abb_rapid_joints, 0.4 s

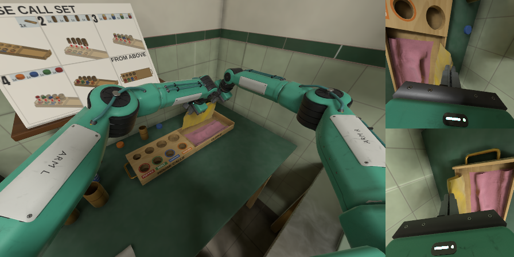R joints 93 28 -100 51 104 -53 -101, 882 -239 980, 45 28 -85, -73 -44 -53, 2. L joints 99 -15 -115 42 84 -77 0, 788 -89 978, 45 27 -85, 73 44 52, 2. Torso joints 614. Base. Head -8 40. Camera 142 -13 1415, 76 -11 -65, -14 -99 0
T_ROB_R: MoveAbsJ [93.2,27.7,-100.3,50.8,103.5,-53.2,-100.7], vmax, fine, tool0;
T_ROB_R: g_MoveTo 1.7;
T_ROB_L: MoveAbsJ [98.6,-14.7,-115.4,41.6,84.1,-76.7,0.1], vmax, fine, tool0;
T_ROB_L: g_MoveTo 2.1;
Set_torso [614.5];
Set_base [0.0,0.0,0.0];
Set_head [-8.0,40.0];

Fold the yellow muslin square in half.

T_ROB_R: MoveAbsJ [93.8,30.8,-103.9,56.2,103.7,-52.2,-98.5], vmax, fine, tool0;
T_ROB_R: g_MoveTo 0.0;
T_ROB_L: MoveAbsJ [98.4,-14.9,-116.7,44.9,86.6,-76.3,3.1], vmax, fine, tool0;
T_ROB_L: g_MoveTo 2.3;
